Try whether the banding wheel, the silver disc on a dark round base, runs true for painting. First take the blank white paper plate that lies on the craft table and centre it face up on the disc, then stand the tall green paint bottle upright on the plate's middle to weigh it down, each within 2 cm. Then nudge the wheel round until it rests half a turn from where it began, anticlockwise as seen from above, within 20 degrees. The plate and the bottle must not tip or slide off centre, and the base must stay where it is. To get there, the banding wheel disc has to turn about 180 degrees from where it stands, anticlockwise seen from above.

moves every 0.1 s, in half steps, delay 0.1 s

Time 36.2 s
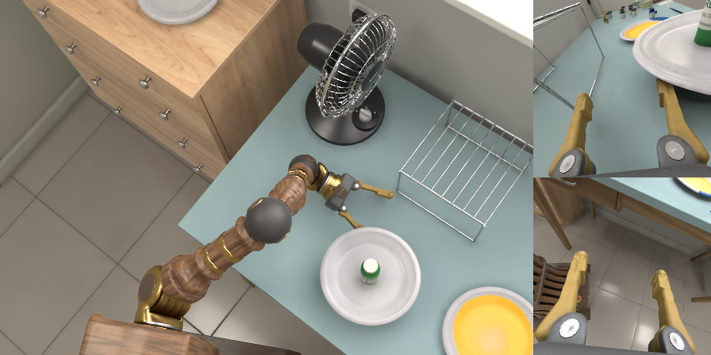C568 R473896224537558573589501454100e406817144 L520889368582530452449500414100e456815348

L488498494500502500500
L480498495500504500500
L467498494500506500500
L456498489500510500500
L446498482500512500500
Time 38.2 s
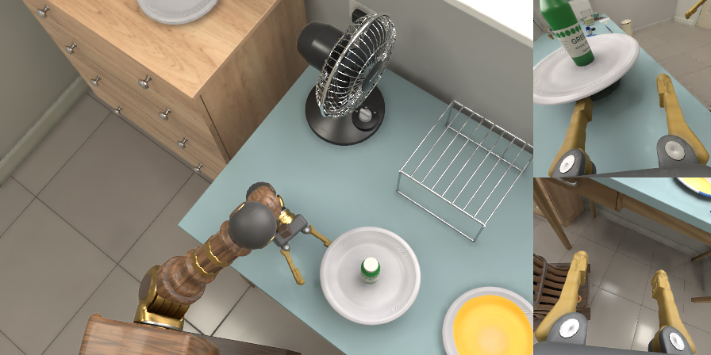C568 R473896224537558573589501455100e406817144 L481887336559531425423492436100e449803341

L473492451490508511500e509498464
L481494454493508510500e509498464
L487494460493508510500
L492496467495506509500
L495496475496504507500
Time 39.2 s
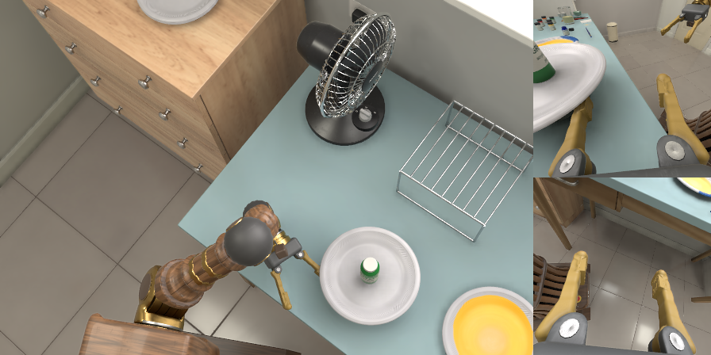C568 R473896224537558573589501454100e406817144 L476885321550531419421479443100e448801333

hold
hold
hold
hold
L480498508
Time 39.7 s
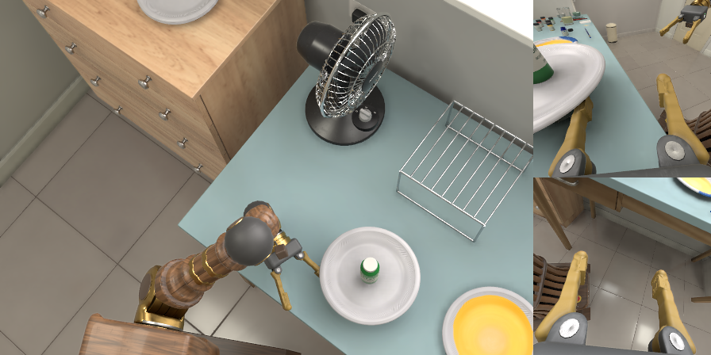C568 R473896224537558573589501454100e406817144 L476885321550530419421479443100e448801334

L461496519e491496522
L441492546502500501500e474490547
L431484570505500503500e468488546
L437460580515500510500
L449438573525502517500
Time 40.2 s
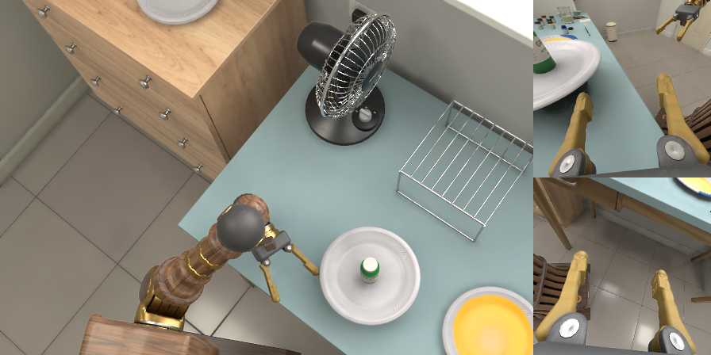C568 R473896224536558573589501455100e406817144 L467884330550532420421479442100e442797341

L465432556527502518500
L476444539524502514500
L486466524513500509500
hold
hold
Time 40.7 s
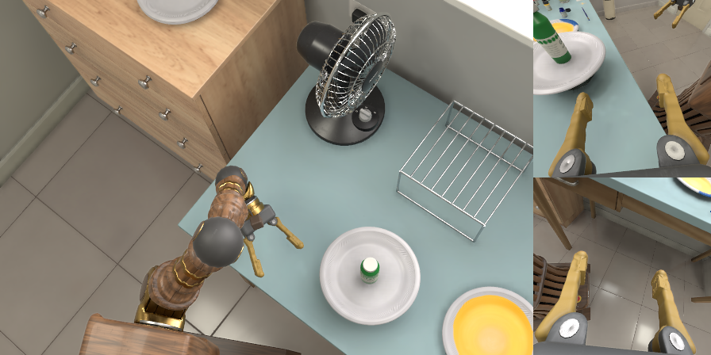C568 R473896224537558573589501455100e406817144 L461873339545549426423480440100e435790330

hold
hold
hold
hold
hold
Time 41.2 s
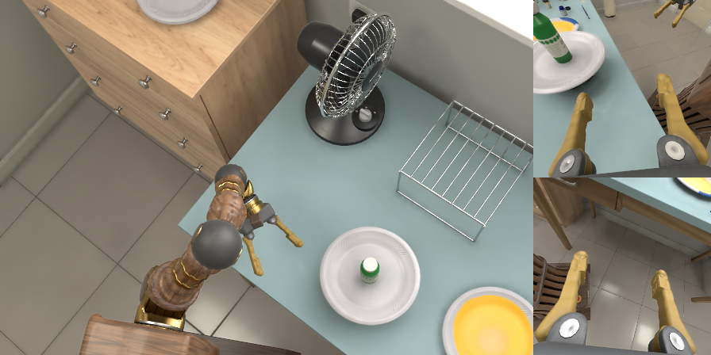C568 R473896224537558573589501454100e406817144 L461872340545550426423480439100e435790330

hold
hold
hold
hold
hold
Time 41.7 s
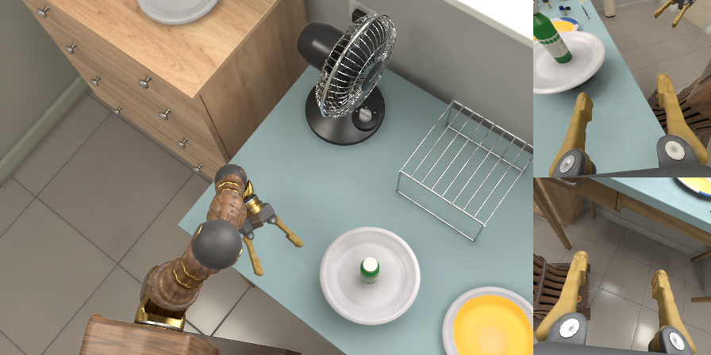C568 R473896224537558573589501454100e406817144 L461872340545550426423480439100e435790330

done
